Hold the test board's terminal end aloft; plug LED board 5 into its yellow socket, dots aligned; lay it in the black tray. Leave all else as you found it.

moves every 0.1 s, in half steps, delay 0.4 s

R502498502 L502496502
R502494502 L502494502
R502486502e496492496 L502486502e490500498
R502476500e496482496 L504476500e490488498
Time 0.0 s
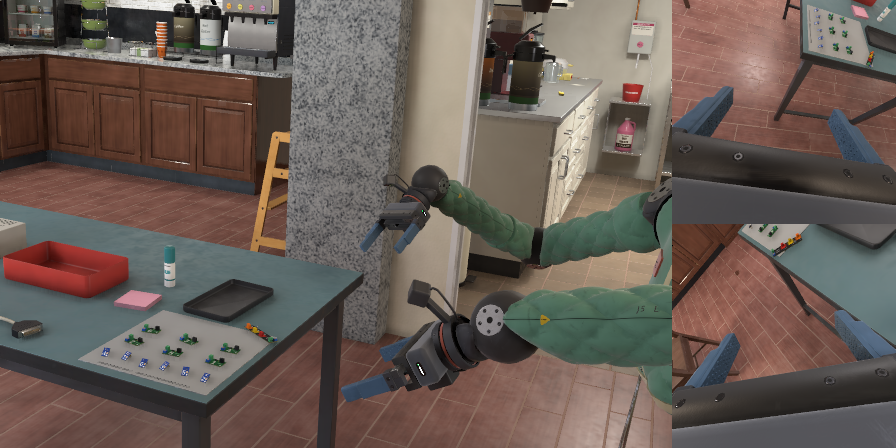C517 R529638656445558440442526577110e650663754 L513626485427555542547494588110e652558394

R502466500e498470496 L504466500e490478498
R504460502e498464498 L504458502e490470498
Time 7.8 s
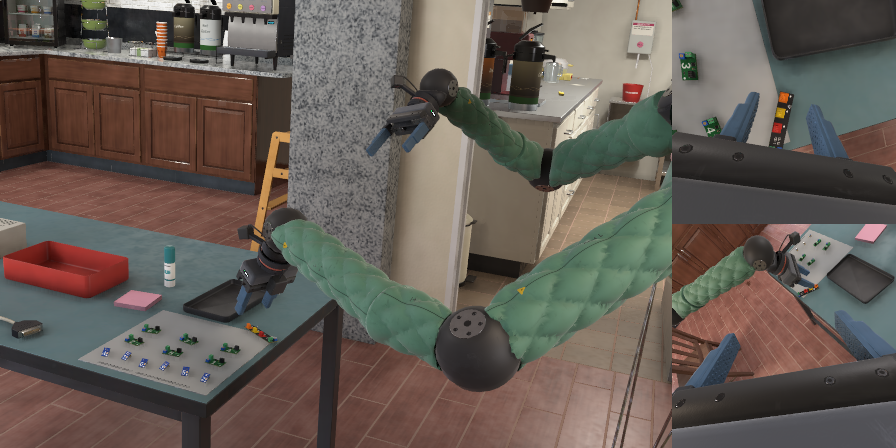C517 R529582656445558440442526577110e650606755 L463658612470588536577500564056e554616489

L498536518496500508500e484484522
L498528510498500506500e488488518
L500516502
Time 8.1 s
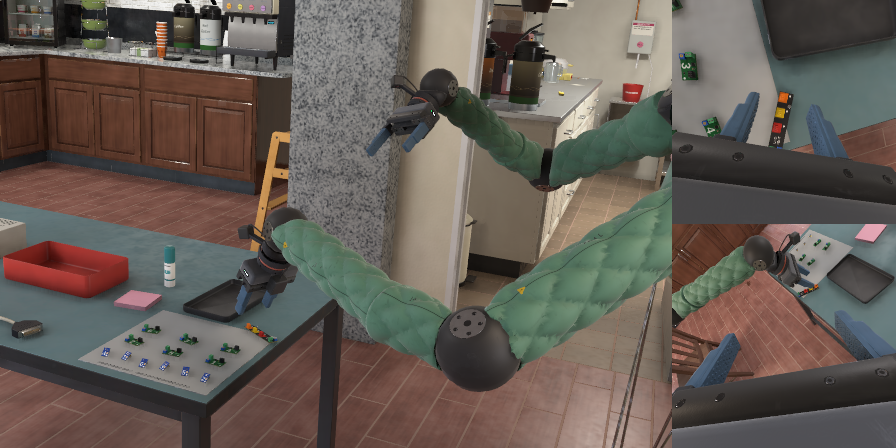C517 R529582656445558440442526577110e650606755 L463658612469588536577501564056e553616489

hold
L502496498500500500500
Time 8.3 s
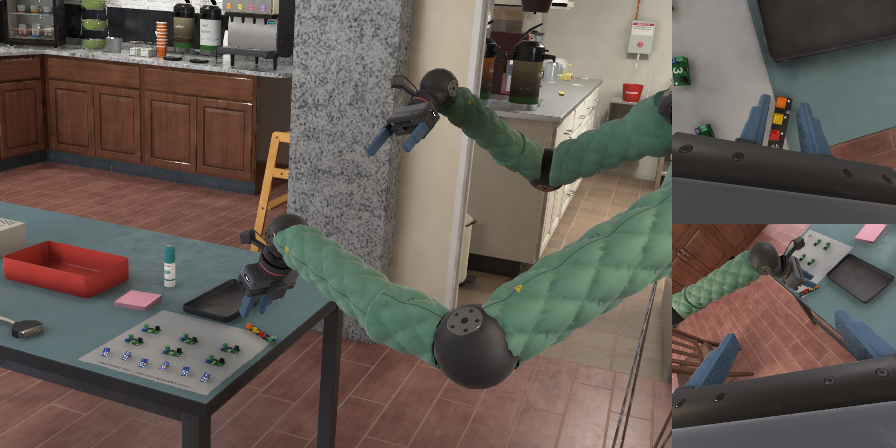C517 R529582656445558440442526577110e650606755 L462663615466588535577505563032e553616491

hold
hold
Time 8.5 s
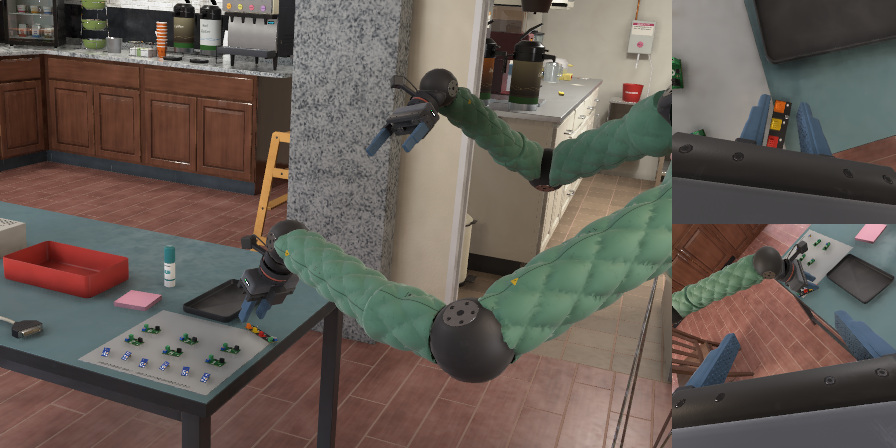C517 R529582656445558440442526577110e650606755 L462666615465587534577506563032e552614491

L500502498
L500506498
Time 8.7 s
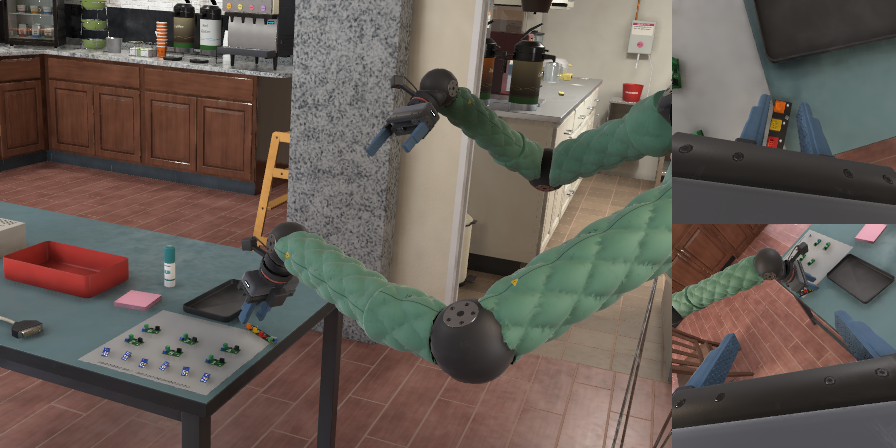C517 R529582656445558440442526577110e650606755 L462666615465587534577506563032e552614491

L502508498
L502508498
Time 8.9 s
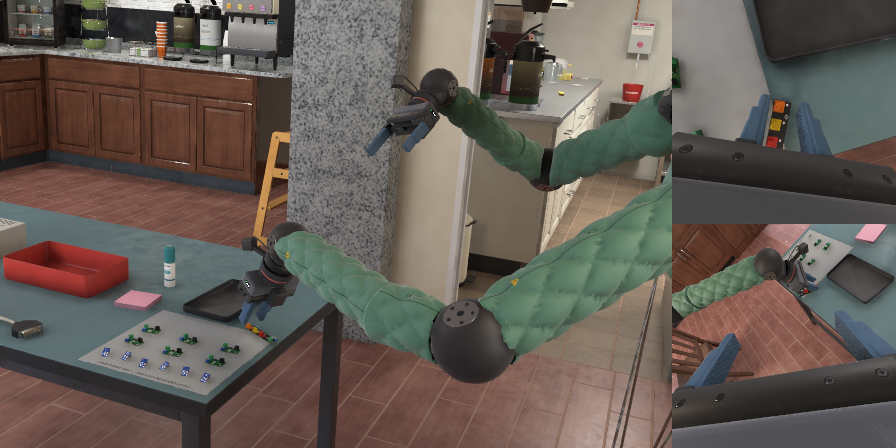C517 R529582656445558440442526577110e651606755 L462666615465587534577506563032e552614491

L502508498
L502506498
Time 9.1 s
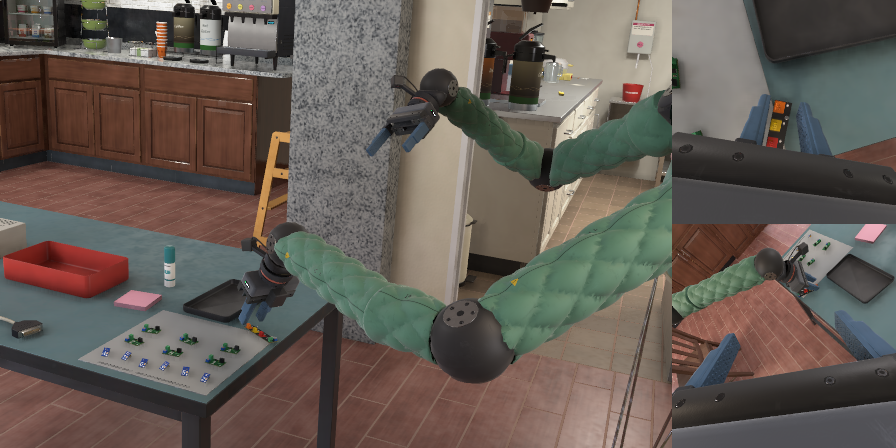C517 R529582656445558440442526577110e651606755 L462667615465587534577506563032e552614491

L502504498
L502502498
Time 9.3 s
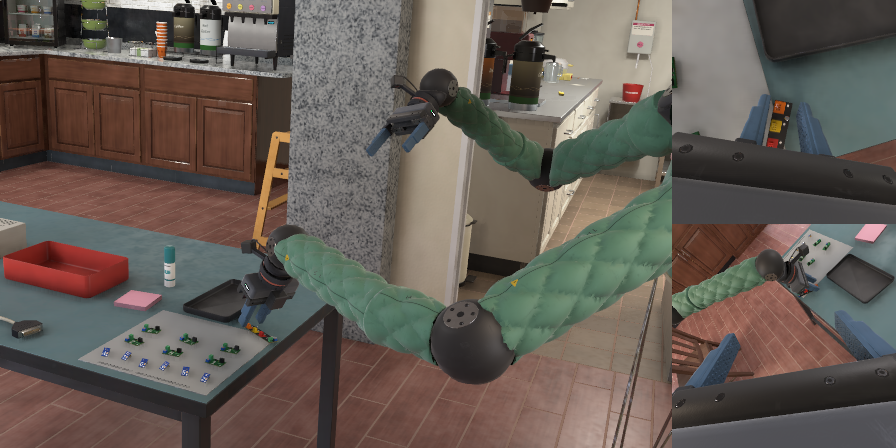C517 R529582656445558440442526577110e651606755 L462668616465587534577506563032e552615492

L502502498
L502502498
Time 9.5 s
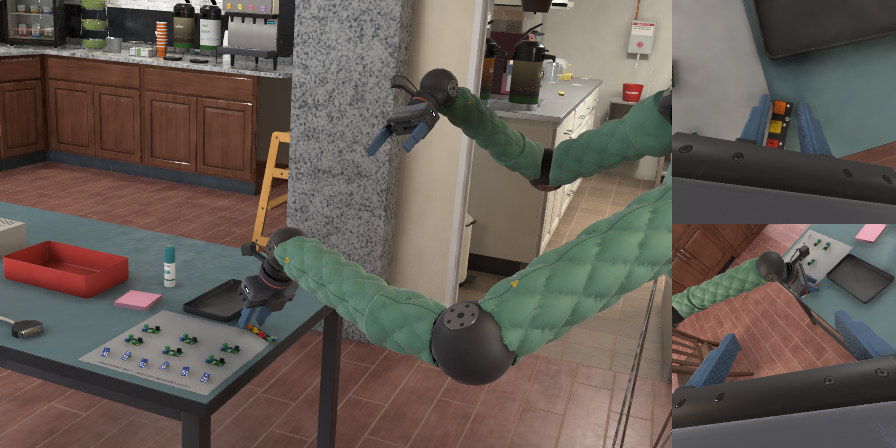C517 R529582656445558440442526577110e650606755 L462669616465587534577506563032e552615492

L502502498
L502496498
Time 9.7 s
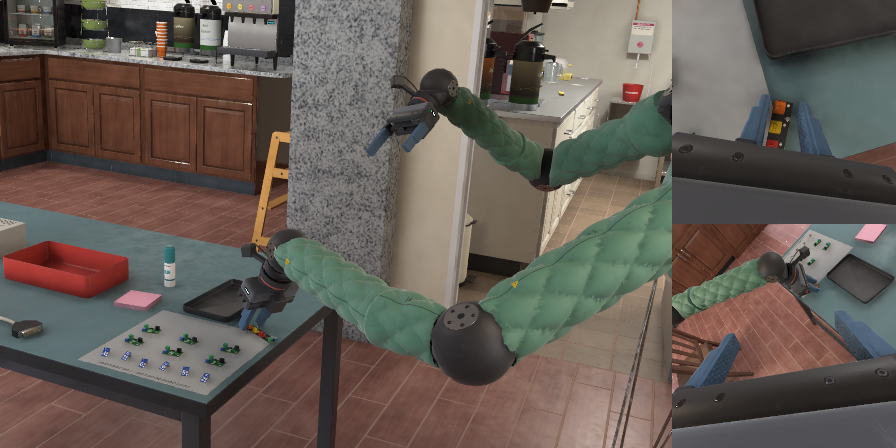C517 R529582656445558440442526577110e650606755 L462670616465587534577506563032e552615492

hold
hold
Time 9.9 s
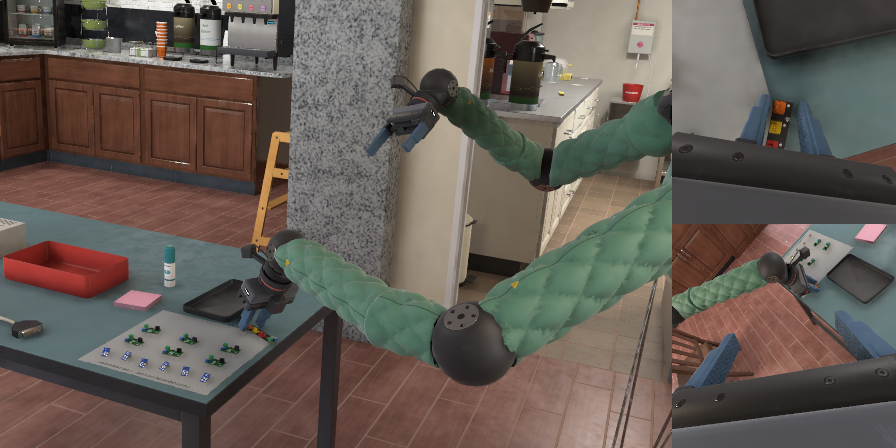C517 R529582656445558440442526577110e650606755 L462670616465587534577506563032e553616492

hold
hold
hold
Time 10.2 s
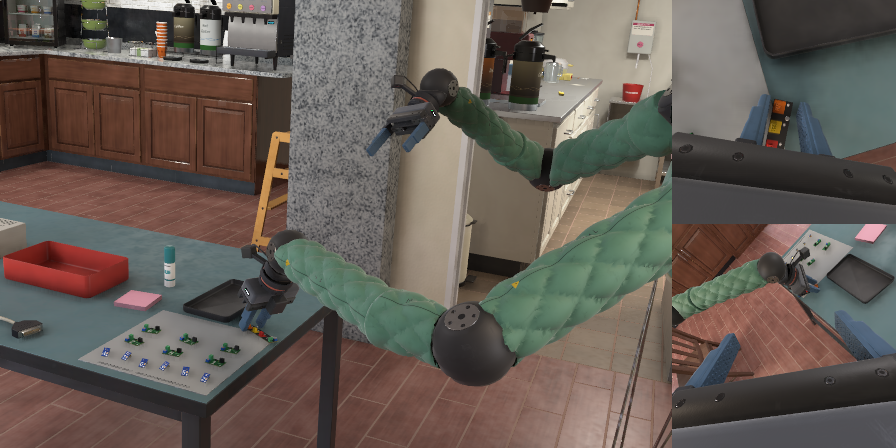C517 R529582656445558440442526577110e650606755 L462670616465587534577506563032e553616492

L500496498500500500468
hold
hold
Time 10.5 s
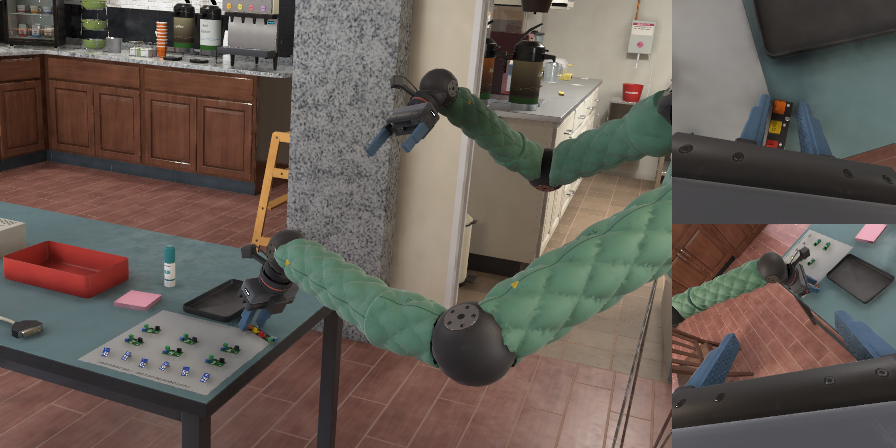C517 R529582656445558440442526577110e650606755 L462670616465587534577506563032e553616492

L502498498
hold
hold
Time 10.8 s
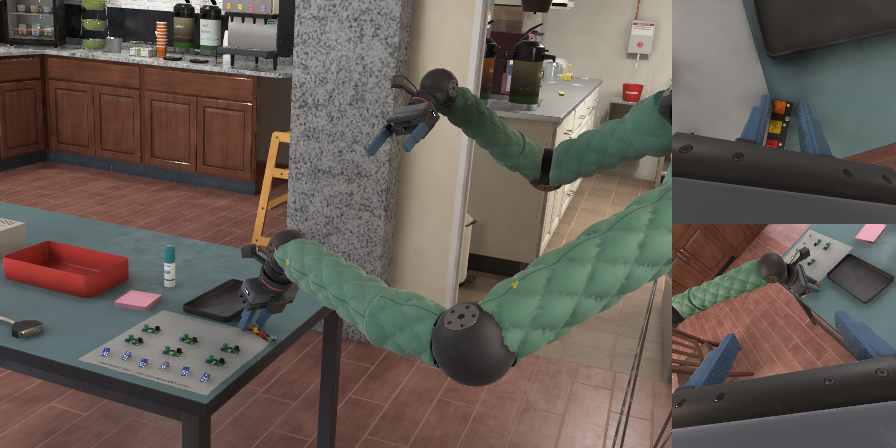C517 R529582656445558440442526577110e650606755 L462670615465587534577506563024e553616492

hold
hold
hold
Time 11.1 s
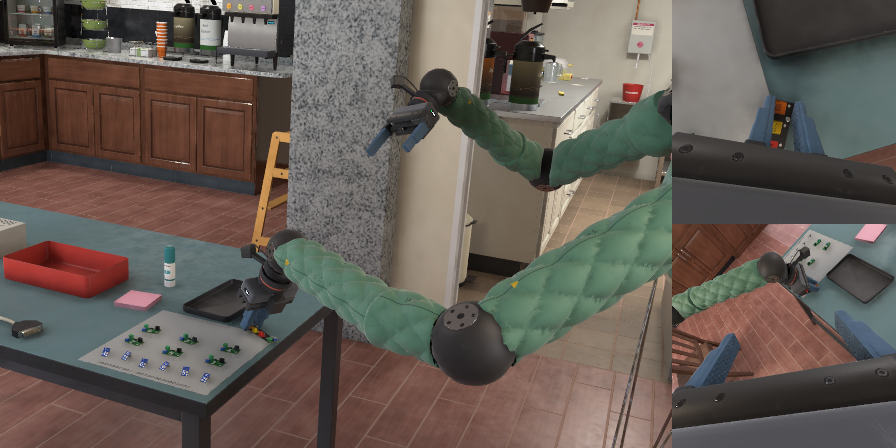C517 R529582656445558440442526577110e650606755 L462670616465587534577506563021e552616492

hold
L504498500
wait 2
L502498498
R500498496498502500460 L500488498500498500500
R496504492492508498460 L500464496
